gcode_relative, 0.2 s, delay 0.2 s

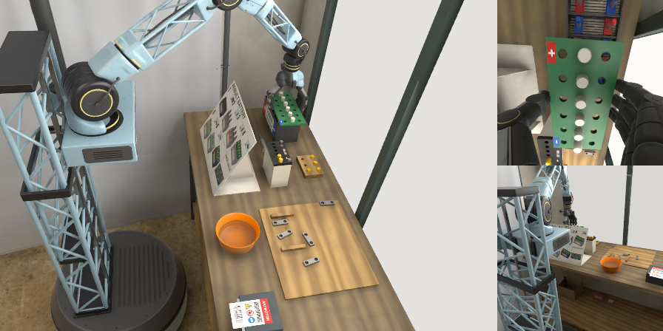R 793 312 190, -1 0 -100, 100 0 -1, 107, tips 0 -64 176, 30 66 178, 0 66 178, -30 66 178. Base. Camera 257 -1061 1168, 20 70 -68, 98 -21 8

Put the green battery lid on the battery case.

G91 G1 X7.1 Y29.5 Z-10.2 A0.0 B0.0 C0.0 S92.4
